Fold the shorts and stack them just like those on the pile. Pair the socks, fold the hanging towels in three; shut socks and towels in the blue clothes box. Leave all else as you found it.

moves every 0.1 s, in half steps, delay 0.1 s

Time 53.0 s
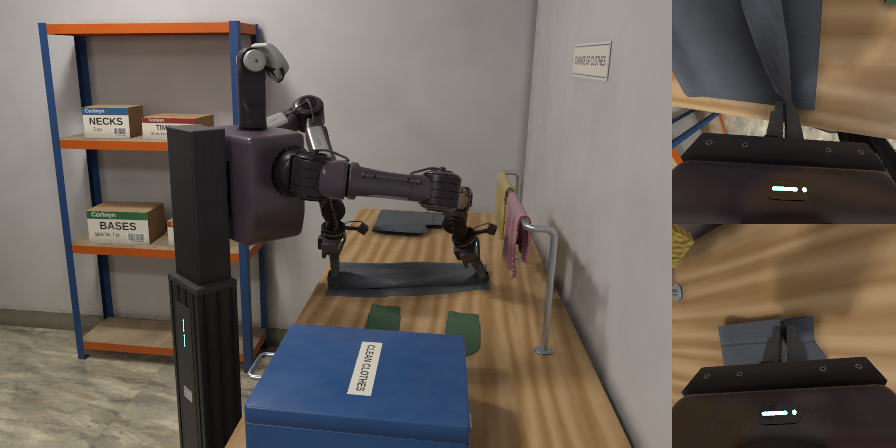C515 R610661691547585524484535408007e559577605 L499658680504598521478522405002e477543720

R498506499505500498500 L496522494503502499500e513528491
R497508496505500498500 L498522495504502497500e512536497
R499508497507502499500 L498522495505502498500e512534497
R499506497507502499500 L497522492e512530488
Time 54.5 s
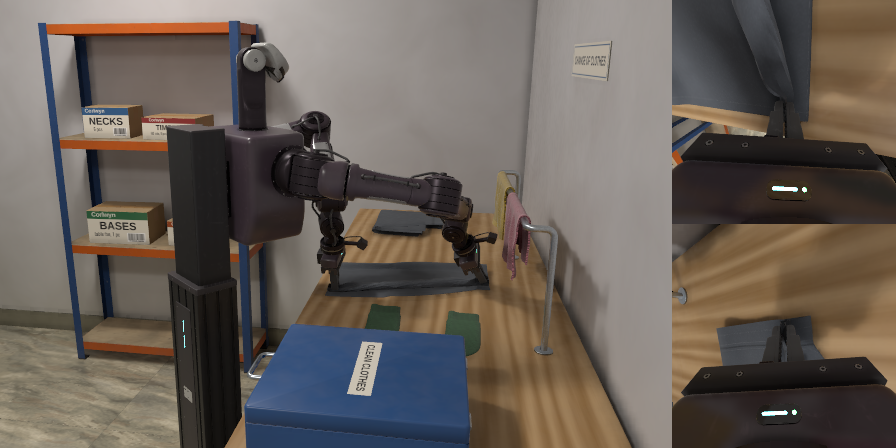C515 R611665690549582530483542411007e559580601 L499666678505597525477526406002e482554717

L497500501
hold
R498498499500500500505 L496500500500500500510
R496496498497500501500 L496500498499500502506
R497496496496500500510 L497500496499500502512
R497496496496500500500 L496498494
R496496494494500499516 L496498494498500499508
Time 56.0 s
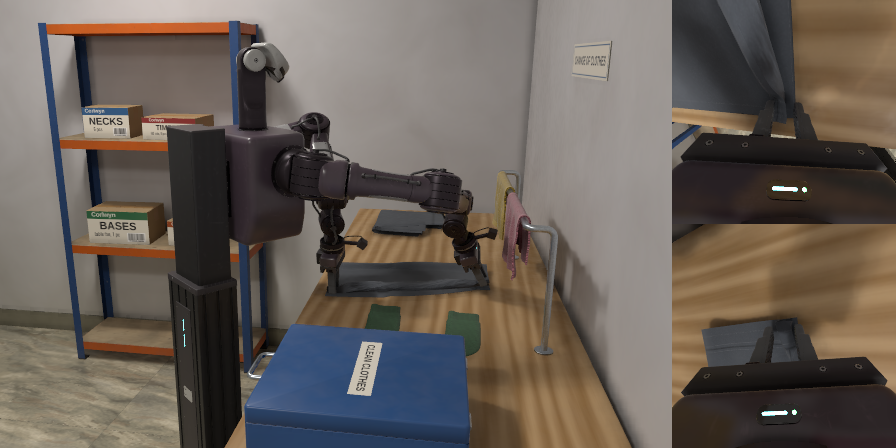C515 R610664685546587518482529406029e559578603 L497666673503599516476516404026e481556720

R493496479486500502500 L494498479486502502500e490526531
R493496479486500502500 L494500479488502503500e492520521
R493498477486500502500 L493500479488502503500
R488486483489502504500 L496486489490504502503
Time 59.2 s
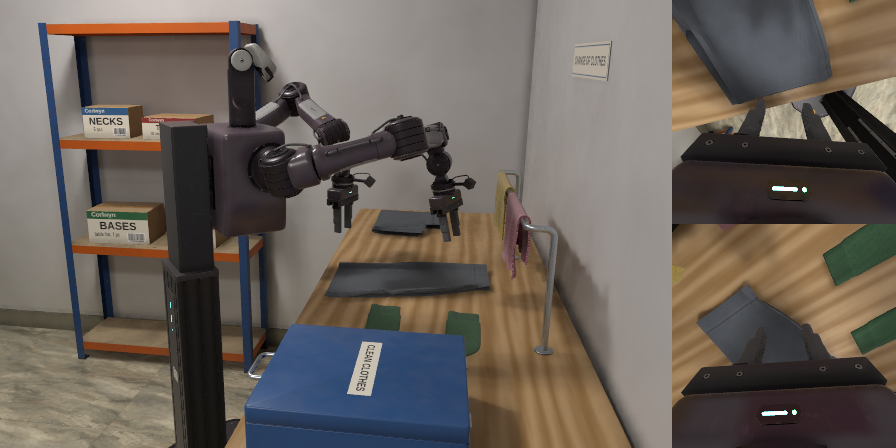C515 R582627672519598492439505421050e538548612 L504627697500600500448500414050e467534756

B504523468
B502510486
hold
hold
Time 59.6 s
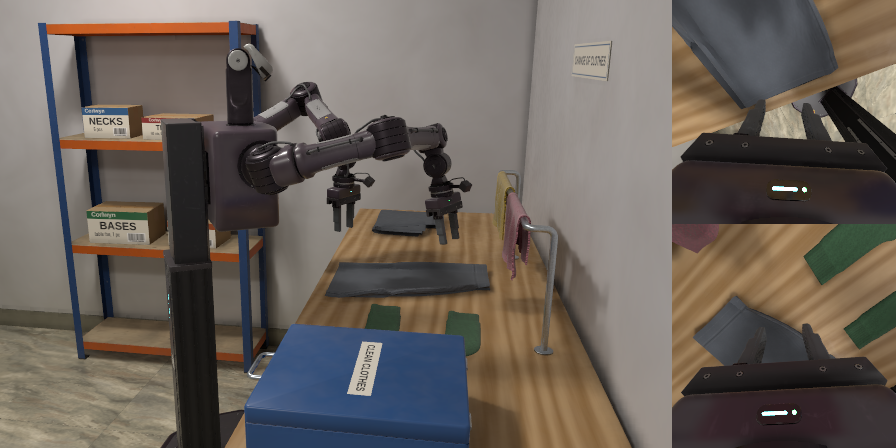C515 R579627667518598490431505428050e529548611 L505628700500600500440500420050e474534762

hold
hold
hold
R481504506502512501503e501498507 L519506516500514500503
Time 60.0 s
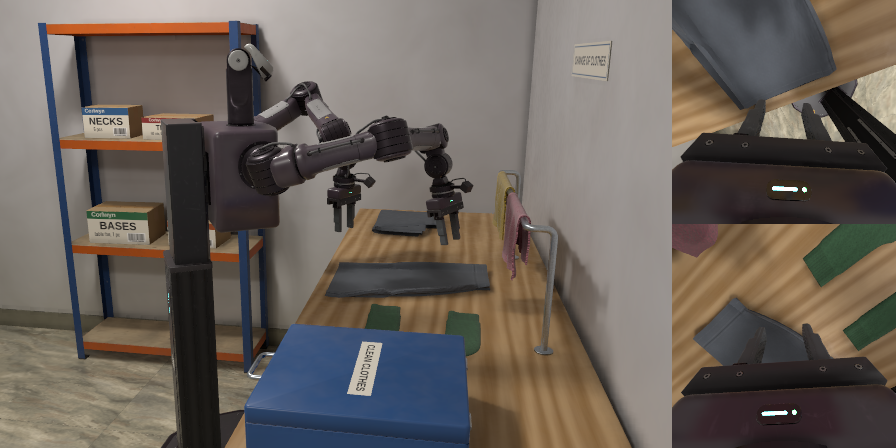C515 R580627666518598490431506428050e530548611 L505627698500600500440500420050e474534762

R467510508505524503504e499492506 L540512528500528500504
R463514508505528503500e497490505 L547514532500532500500
R463514508505528503507e498490508 L547514532500532500506
R462514510505528504500e497488507 L548512530499532497500
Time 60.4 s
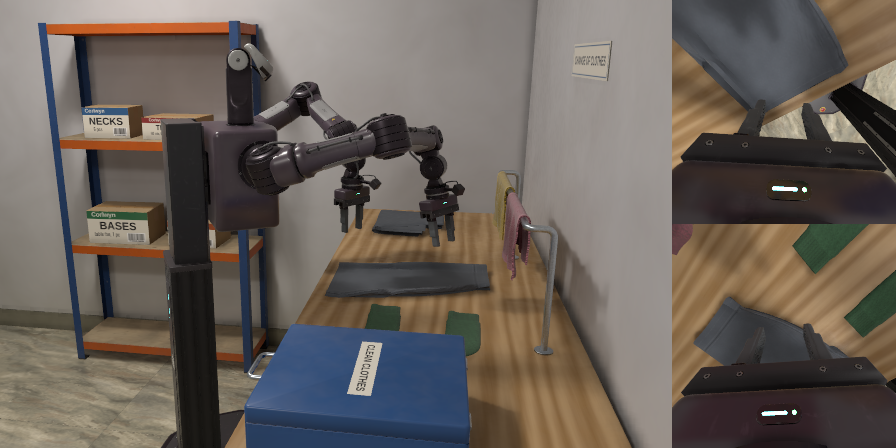C515 R575630667516598490421506439054e529546611 L512630704499600500427500431054e474534762

R462512510505528504500e497488507 L548512530499532497503
R460512509505530504500e497492505 L549514533501532498500
R462514510505528503504e498494504 L547514532500532500500
R464514509505528503500e497492505 L547514532500532500500
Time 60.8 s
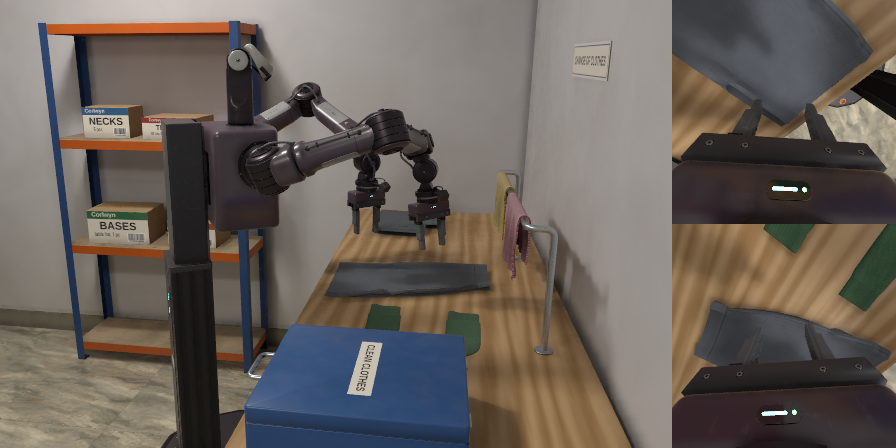C515 R567633669511599491410506458057e528544612 L523633710500600500413500451059e475535760

R464512509506528505503e497492505 L547514532501532498504
R462512510506528505500e502502501 L547512532501530498500
R460514509505528503500 L547512532501532498503
R462514510505528503500 L548514530500532500500
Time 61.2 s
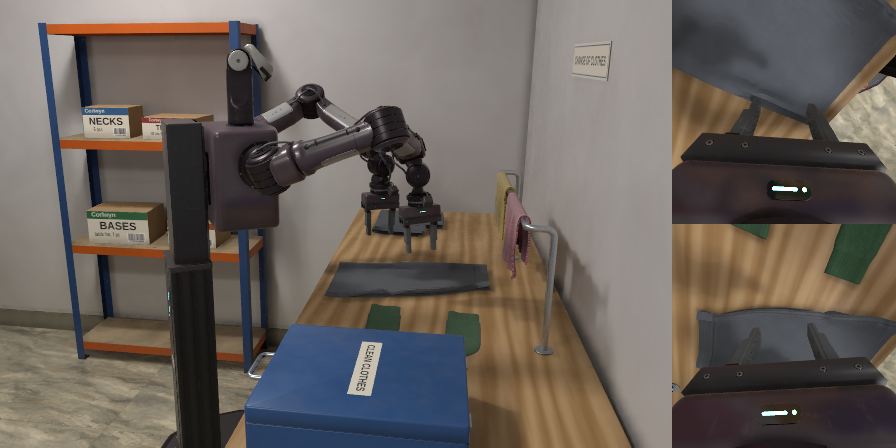C515 R559636671506600494402504478064e528542611 L534636717500600500404500473063e477536757

R464514509505528504504 L548514530498532499500
R463514511505528504500 L547512532499532497500
R462514510505528503503 L547512532501532498504e521530479
R463512511505528503500 L547514532501532498500e526544479
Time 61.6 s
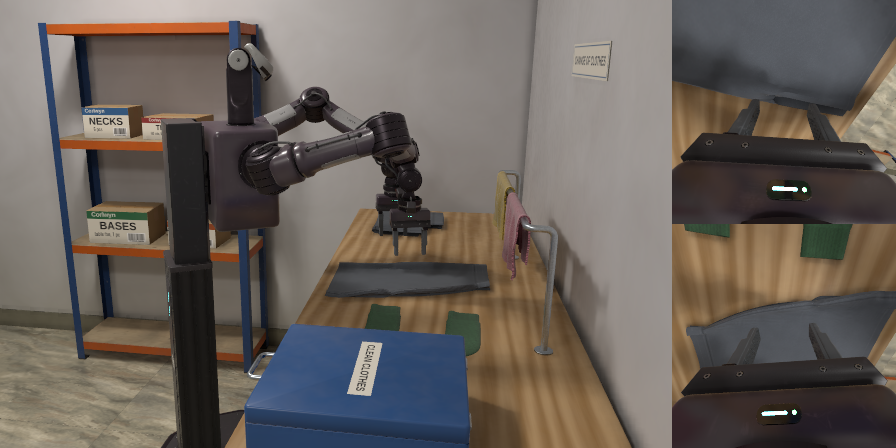C515 R551640674502600496400502500068e529546610 L546640724500600499400500498066e481538753

R466512510505526503500 L544512528500530500500e524546478
R477506507504516502500 L527506518500518500500e518532482
hold
hold
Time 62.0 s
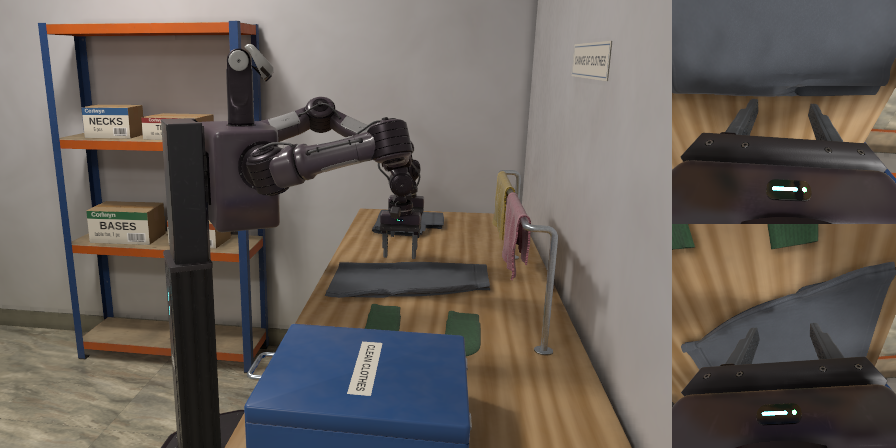C515 R545642676500600500402501518071e529548608 L555642730499600499402500518070e485546749

L495498502
hold
hold
R498500499 L496500500
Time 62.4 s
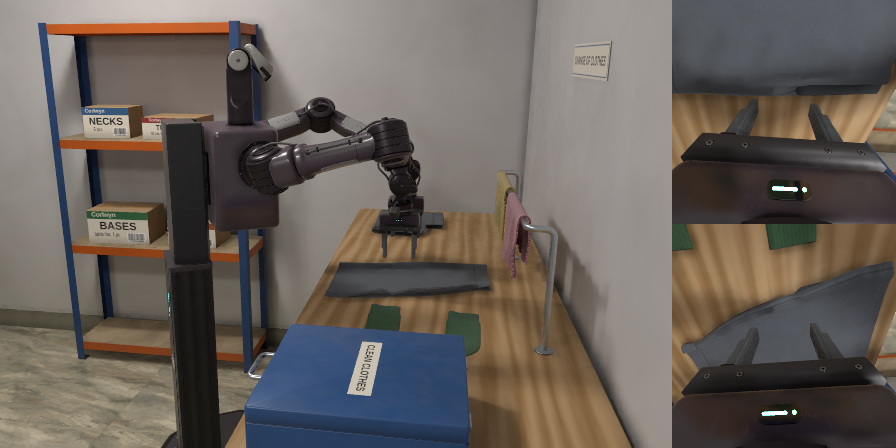C515 R545642675500600500402500518071e529548607 L555642730500600500402500518070e485546749

hold
R498500499
L496498498
hold
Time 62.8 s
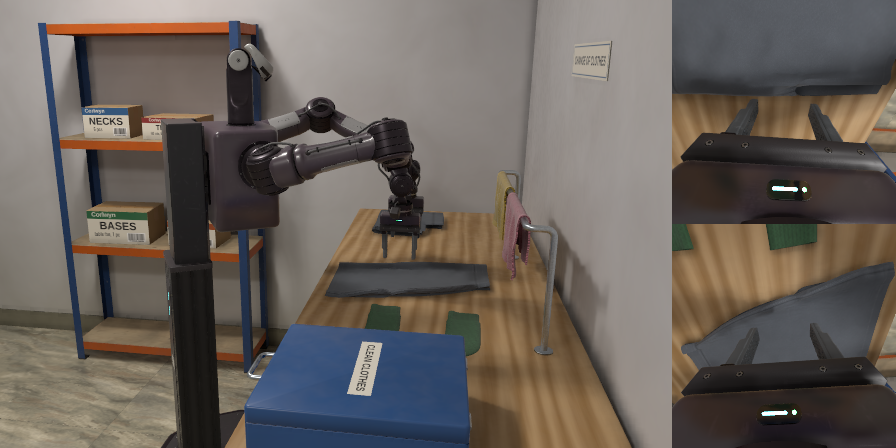C515 R545642675500600500402500518071e529549607 L555642730500600500402500518070e485546749

hold
R498528504 L497530496
R500560509 L498560490e516552494
R503572512 L498574486e518562491
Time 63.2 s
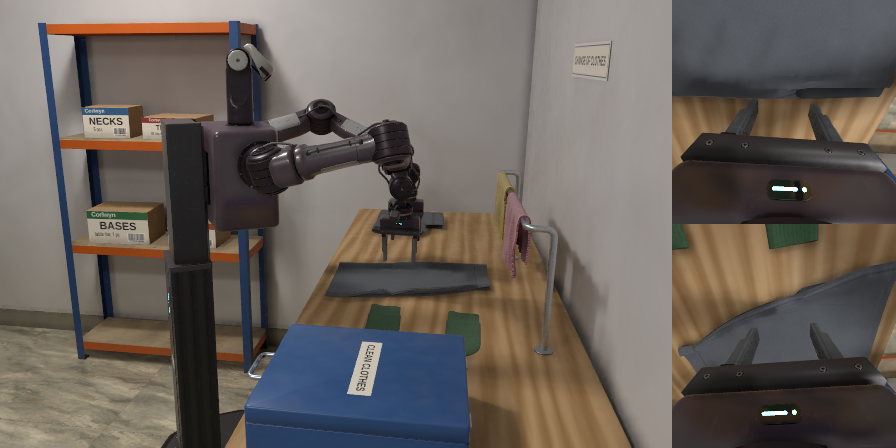C515 R545647676500600500402500518071e530550608 L555647729500600500402500518070e486548749

R505568513502502501500 L499570488
R501554507e507526521 L496554494
R497538501 L497538496
R496530500 L496532500e506538496
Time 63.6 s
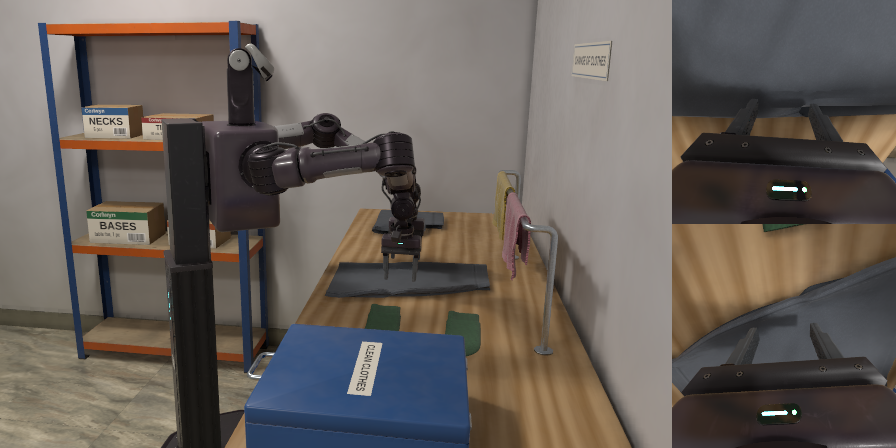C515 R546661678499600500402499519071e532557613 L555661726500600500402500518070e488558748

R497528501 L496530500e505536494
R499518502 L496518503e504522495
R497504501
hold
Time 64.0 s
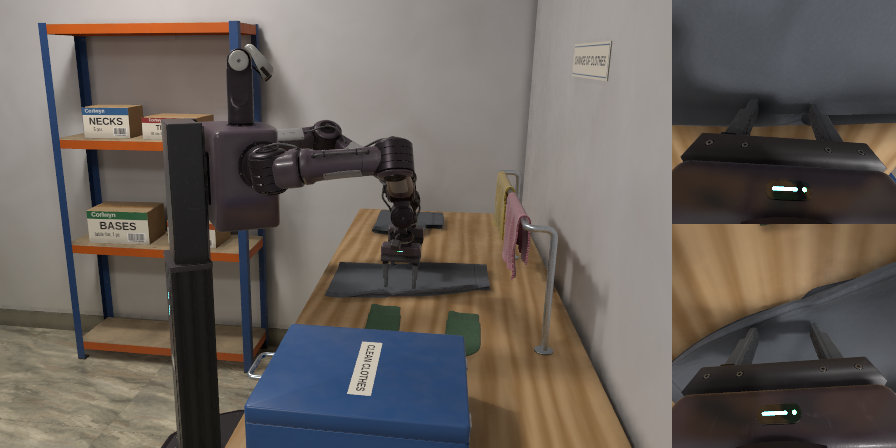C515 R546666678500600500402499519071e532560614 L555666726500600500402500518070e489564747

hold
hold
hold
R497500501 L497500501
R497504501 L497504501
